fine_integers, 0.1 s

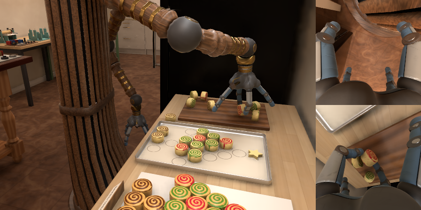R 700 -96 960, 7 2 -100, -24 97 0, 45, tips 0 -33 179, 134 0 167, 0 32 179, -134 0 167. L 65 298 524, -1 0 -100, -47 -88 0, 195, tips 0 110 179, 110 0 179, 0 -110 179, -110 0 179. Base. Camera 540 -1284 1442, -19 91 -38, 98 20 0
69978,-9587,95980,-3786,30439,112,4510,0,-3263,17904,13425,3,16684,-15,3208,17949,-13422,2,16685,6548,29813,52383,30464,-7559,-90,19540,0,10966,17888,10971,-4,17885,-2,-10982,17880,-10980,-1,17880,0,0,0

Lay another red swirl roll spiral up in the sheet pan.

69508,-9335,95966,-8831,29388,346,3005,0,-2908,17734,13436,4,16674,-15,2796,17798,-13387,2,16727,6557,29817,52380,30476,-7562,-93,19540,0,10966,17887,10971,-4,17885,-3,-10982,17880,-10984,-1,17879,-11,-15,2
